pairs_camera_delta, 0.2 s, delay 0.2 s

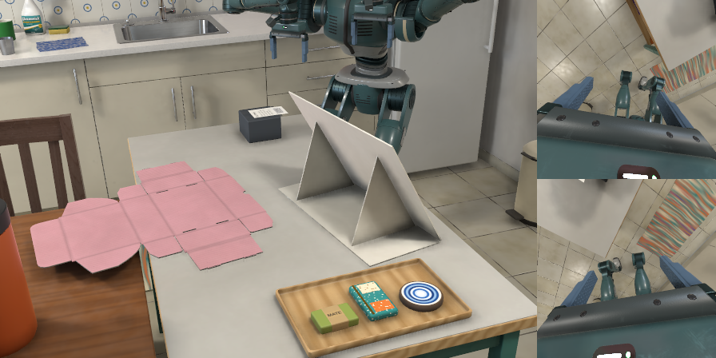R 72 -424 2063, 4 90 43, -85 -19 49, 110. L 334 -442 1918, 4 90 43, -85 -19 49, 110. Base. Camera 1515, -4 -90 -43

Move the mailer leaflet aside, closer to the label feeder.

R: position x=+0 y=+0 z=+0 | L: position x=+0 y=+0 z=+0 | base forward=+3 left=+14 turn_left=-1.1
